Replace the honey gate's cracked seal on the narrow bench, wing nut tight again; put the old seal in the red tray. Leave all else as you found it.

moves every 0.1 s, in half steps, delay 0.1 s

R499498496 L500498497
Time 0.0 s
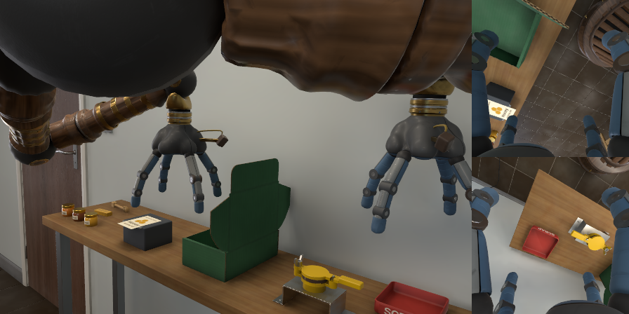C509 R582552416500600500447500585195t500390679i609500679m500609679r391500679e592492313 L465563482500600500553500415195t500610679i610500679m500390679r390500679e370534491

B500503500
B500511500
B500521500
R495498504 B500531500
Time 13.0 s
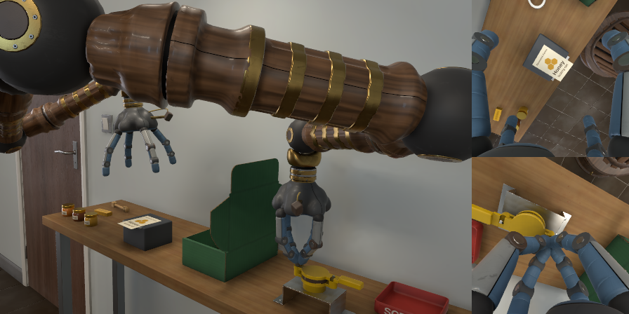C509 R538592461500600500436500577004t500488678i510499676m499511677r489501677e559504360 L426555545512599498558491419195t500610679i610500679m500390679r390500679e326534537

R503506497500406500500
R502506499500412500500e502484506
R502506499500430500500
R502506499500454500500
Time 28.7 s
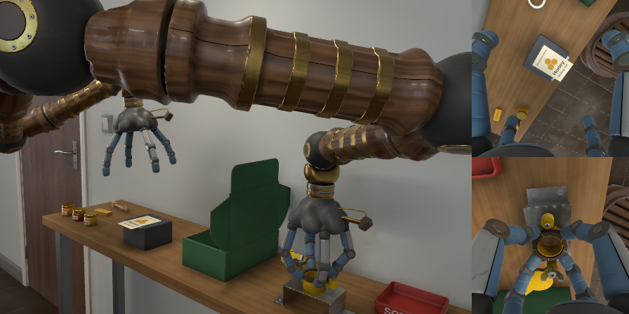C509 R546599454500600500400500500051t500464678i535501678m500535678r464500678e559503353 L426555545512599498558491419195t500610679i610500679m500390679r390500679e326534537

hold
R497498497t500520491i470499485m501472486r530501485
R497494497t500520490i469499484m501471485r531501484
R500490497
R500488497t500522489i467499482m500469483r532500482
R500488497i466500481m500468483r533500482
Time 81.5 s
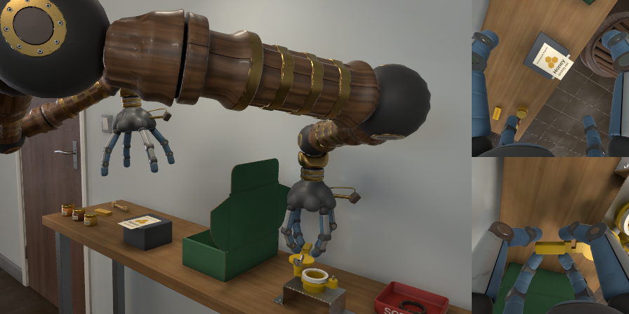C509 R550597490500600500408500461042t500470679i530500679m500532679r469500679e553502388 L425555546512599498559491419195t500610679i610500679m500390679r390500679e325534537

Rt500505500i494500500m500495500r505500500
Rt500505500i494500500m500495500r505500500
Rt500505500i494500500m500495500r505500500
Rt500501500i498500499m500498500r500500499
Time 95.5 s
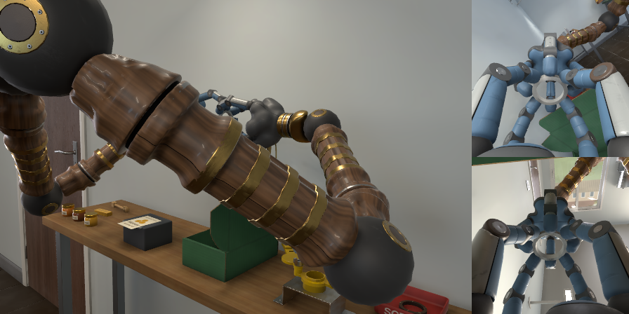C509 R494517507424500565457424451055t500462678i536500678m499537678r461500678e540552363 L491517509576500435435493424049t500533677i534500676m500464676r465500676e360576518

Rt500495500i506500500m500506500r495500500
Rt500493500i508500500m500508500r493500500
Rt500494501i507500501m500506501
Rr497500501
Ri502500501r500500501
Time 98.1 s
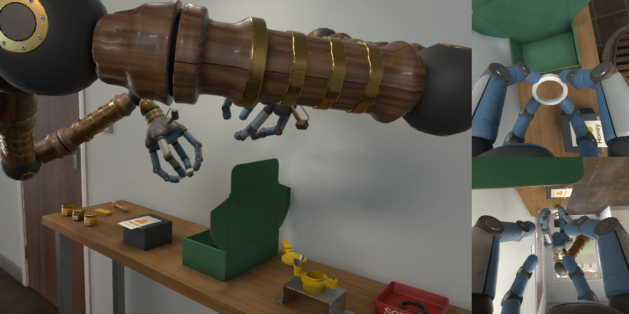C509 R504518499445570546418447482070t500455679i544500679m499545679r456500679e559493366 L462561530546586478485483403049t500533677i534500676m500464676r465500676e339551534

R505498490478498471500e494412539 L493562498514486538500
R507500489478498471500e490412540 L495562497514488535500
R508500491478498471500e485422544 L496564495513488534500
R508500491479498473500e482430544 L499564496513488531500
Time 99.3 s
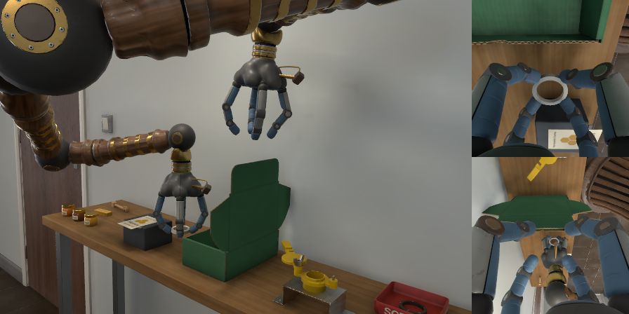C509 R511522494494600505400494493070t500455679i544500679m499545679r456500679e548453390 L460604531500600500508500400049t500533677i534500676m500464676r465501676e357549543

R506506492490500488500
R505504493494498492500
L499498496
hold
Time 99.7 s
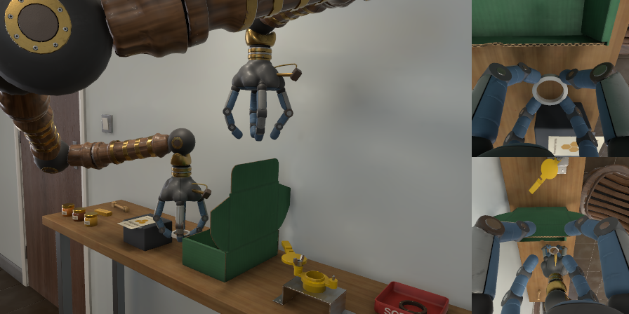C509 R513523493500600500400500492070t500455679i544500679m499545679r456500679e546451393 L460605531500600500508500400049t500533677i534500676m500464676r465501676e357549543

hold
R499498496
hold
R499498496
R499496496
hold
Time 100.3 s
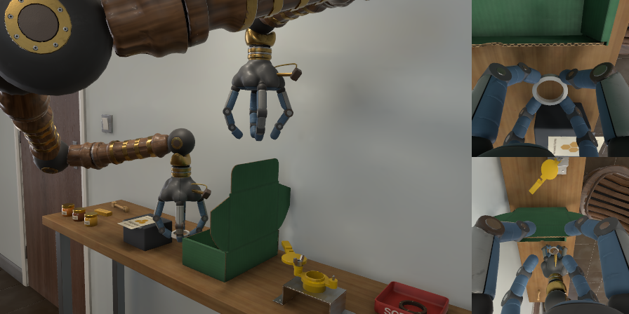C509 R513523493500600500400500492070t500455679i544500679m499545679r456500679e546451393 L460605531500600500508500400049t500533677i534500676m500464676r465501676e357549543

R499498496
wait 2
L500522497e505534478
L500546497e503552463
L500548497i459502474m500545470r543500473
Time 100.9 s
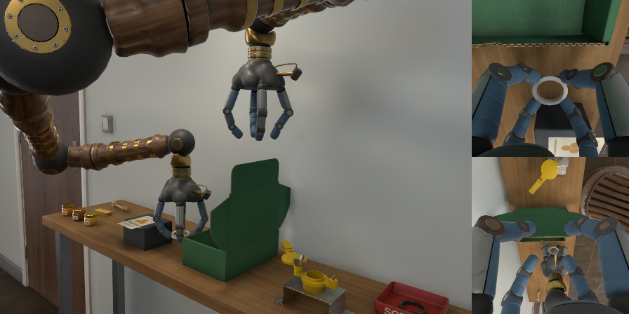C509 R513523493500600500400500492070t500455679i544500679m499545679r456500679e546451393 L460609531500600500507500400049t500533677i534500676m500464676r465501676e357555538

L499536498t500474486i468502483m500536480r534500482
L499518498t500491496i488501495m500513495r512500495
Lt500501500i500499500m499500500r500501500
Lt500501500i501500500m499499500r499500500
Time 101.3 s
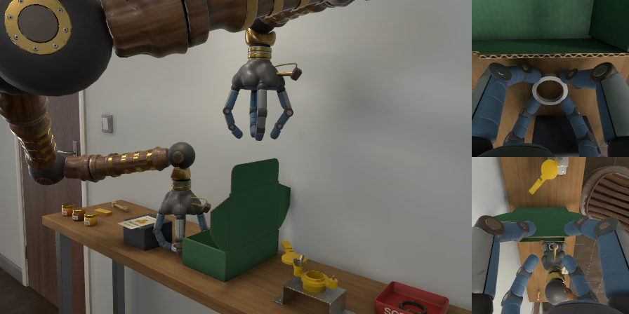C509 R513523493500600500400500492070t500455679i544500679m499545679r456500679e546451393 L460616531500600500507500400051t500534678i535500676m500464677r464500676e356557537

Lt500501500i501500500m500499500r499500500
Lt500501499i501500499m500499499r499500499
hold
hold
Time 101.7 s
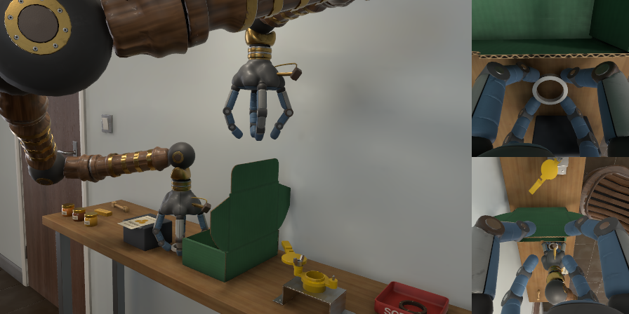C509 R513523493500600500400500492070t500455679i544500679m499545679r456500679e546451393 L460616531500600500508500400056t500537677i537500676m500461677r462500676e356557537

hold
hold
Lt500504501i503500501m500497501r497500501
L499496496t500506502i505500502m500495502r495500502
Lt500506501i506500502m500495502r494500502
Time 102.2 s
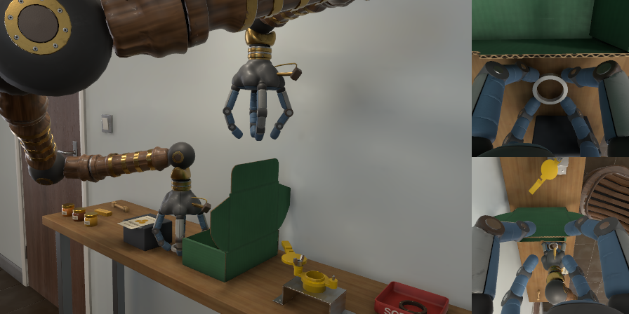C509 R513523493500600500400500492070t500455679i544500679m499545679r456500679e546451393 L460615531500600500508500400061t500540678i539500677m500459677r460500677e356557537

Lt500504501r497500502
L499498498i503500501r498500501
hold
Lt500501500
hold
L500494497
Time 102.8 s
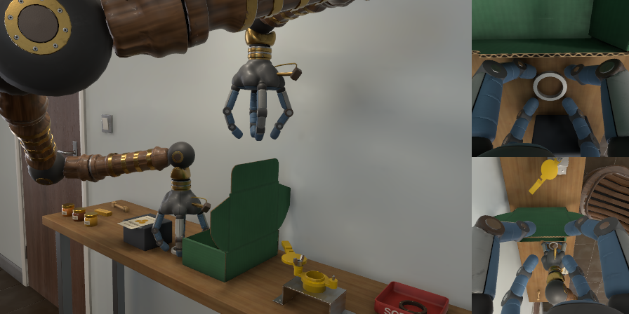C509 R513523493500600500400500492070t500455679i544500679m499545679r456500679e546451393 L460615531500600500508500400068t500544679i544500678m500456678r456500679e356557537

L500474497
L500448497
L500424497
L499408498e519468528
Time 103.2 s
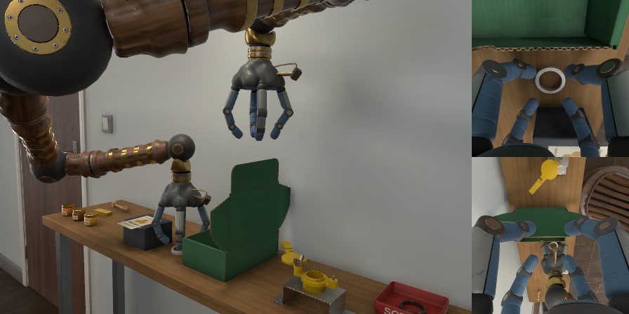C509 R513523493500600500400500492070t500455679i544500679m499545679r456500679e546451393 L460605531500600500508500400069t500544679i544500678m500456678r456500679e358555539

L497402500e520462533
R496498498 L493404504e518462530
R481500511 L480410520499498498500
R462502530e480500544 L463418537495498494500
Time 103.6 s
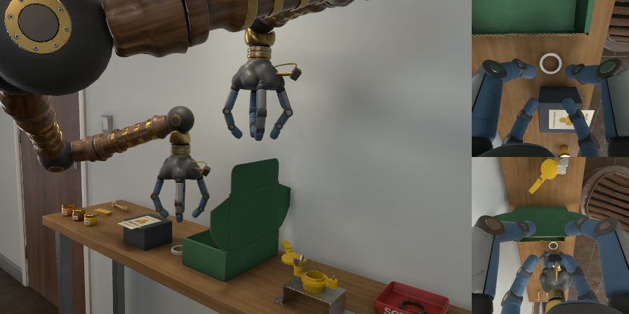C509 R511523494499600500400499492070t500455679i544500679m499545679r456500679e545451395 L458584533501600500508500400069t500544679i544500678m500456678r456500679e359547545

R439508549e468502564 L444436558494496490500
R423510561e461510578 L432454571494496487500
R419520562502500499500e458516580 L427464578493494485500
R423530558e457524579 L427468578491494484500
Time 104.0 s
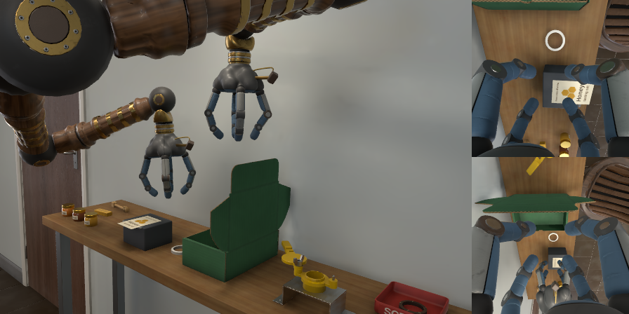C509 R496526507500600499400500492070t500455679i544500679m499545679r456500679e537452411 L444573548511599495511494401069t500544679i544500678m500456678r456500679e341544540

R428542554e457532576 L430470575493496485500
R429554550e456536572 L435474569493496485500
R434564543e458544568 L450480553494496487500
R439572539e460546561 L465486535497496490500
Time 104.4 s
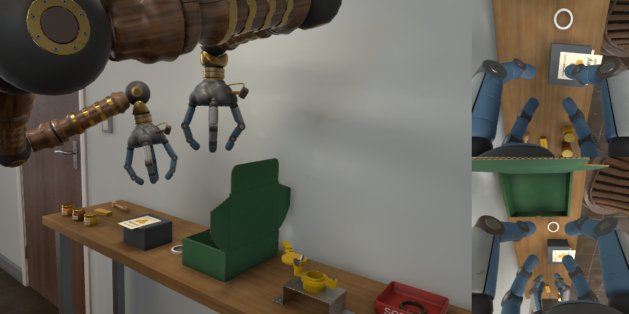C509 R480538519500600499400500493070t500455679i544500679m499545679r456500679e527460426 L431567563523597489512486402069t500544679i544500678m500456678r456500679e328544533

R442578537e459546556 L483490517
R444582532e457552555 L496496501500498500500
R450586527e462554545
R457588524
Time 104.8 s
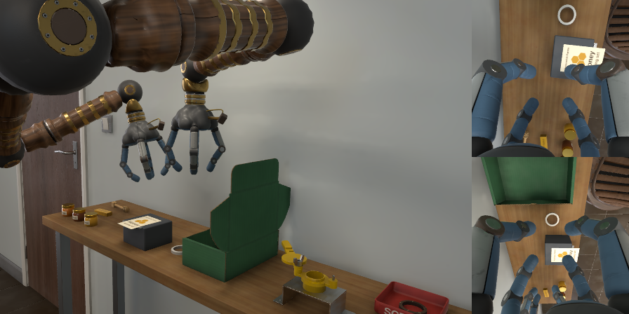C509 R467556527500600499400500492070t500455679i544500679m499545679r456500679e518470437 L429566566525596489514485402069t500544679i544500678m500456678r456500679e327544532

R464586520
R472584513e471554530
R482584507e475548524
R487584503e480550517
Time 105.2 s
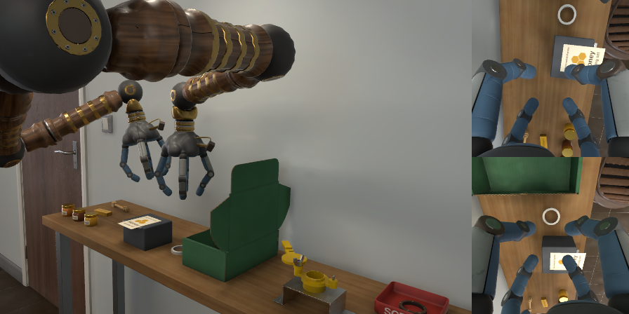C509 R461576531500600499400500492070t500455679i544500679m499545679r456500679e512482443 L429566566525596489514485402069t500544679i544500678m500456678r456500679e327543532

R494584500e485554513
R496580498e487556509
R500580497e483552511
R499580496e482550510
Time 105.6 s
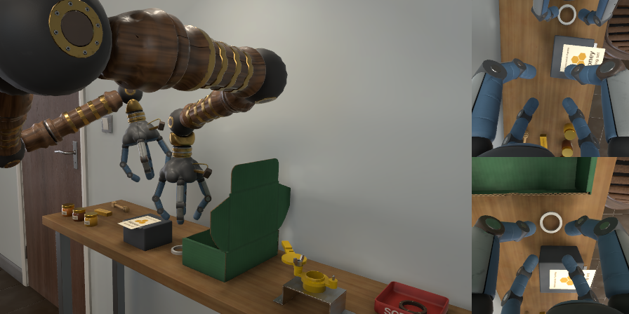C509 R460595532500600499400500492070t500455679i544500679m499545679r456500679e509493445 L429566566525596489514485402069t500544679i544500678m500456678r456500679e327544532

R499566496e484544509
R499544496
R500522497
hold
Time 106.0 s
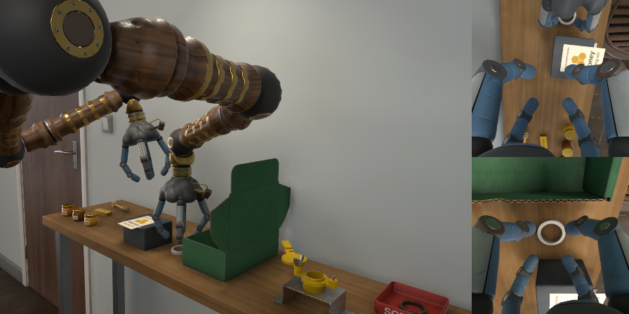C509 R460606532500600500400500492070t500455679i544500679m499545679r456500679e508499446 L429566566525596489514485402069t500544679i544500678m500456678r456500679e327544532

R500498497
hold
R499502496
R498520494
R495538494
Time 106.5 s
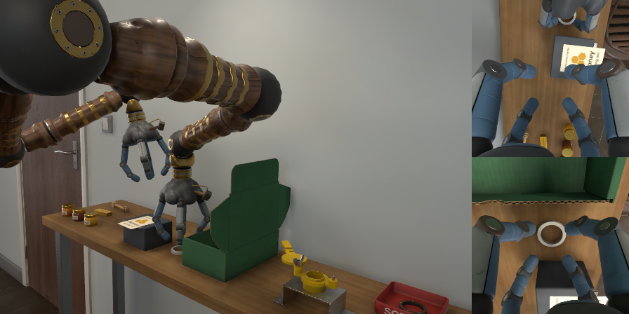C509 R460607532500600500400500492070t500455679i544500679m499545679r456500679e508501445 L429566566525596489514485402069t500544679i544500678m500456678r456500679e327544532

R496538495
R499528496
R500514497
hold
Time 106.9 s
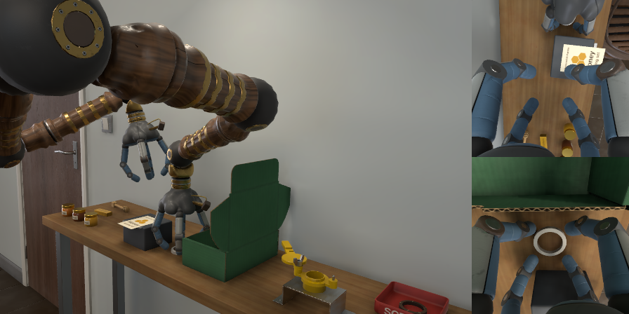C509 R459615531500600500400500492070t500455679i544500679m499545679r456500679e506506446 L429566566525596489514485402069t500544679i544500678m500456678r456500679e327544532

hold
Rt500503500i498500500m501497500r503500500
Rt500505500i495500500m501495500r505500500
Rt500505500m500495500r505500500
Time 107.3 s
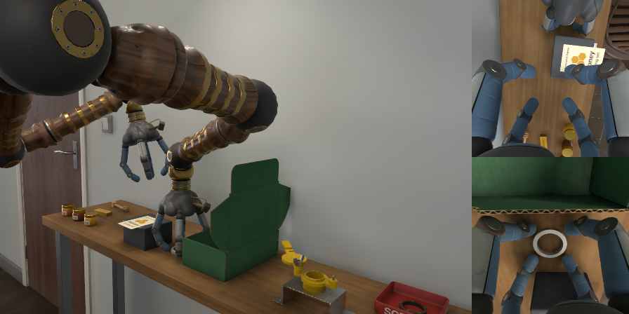C509 R459615531500600500400500492065t500458679i543500679m500543679r458500679e506506446 L429566566525596489514485402069t500544679i544500678m500456678r456500679e327544532

Rt500505500i495500500m500495500r505500500
Rt500505500i495500500m500495500r505500500
Rt500505500i495500500m500495500r505500500
Rt500505500i495500500m500495500r505500500
